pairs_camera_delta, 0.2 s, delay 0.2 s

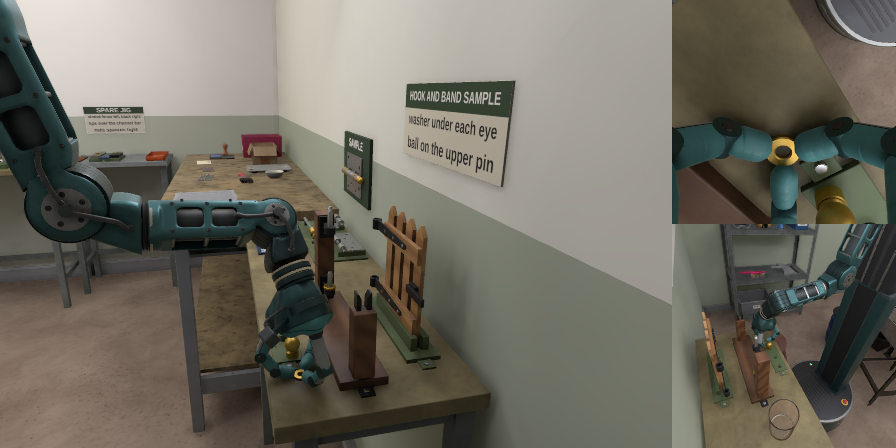R -55 237 693, -1 96 29, -63 -23 74, 18, tips 0 -18 136, 15 8 136, -15 8 136. Camera 1277, 1 -96 -29

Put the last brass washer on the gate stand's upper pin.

position x=+0 y=-9 z=-3 grip=-15 thumb thumb_x=+0 thumb_y=+3 thumb_z=-2 index index_x=-5 index_y=-3 index_z=-3 middle middle_x=+5 middle_y=-3 middle_z=-3
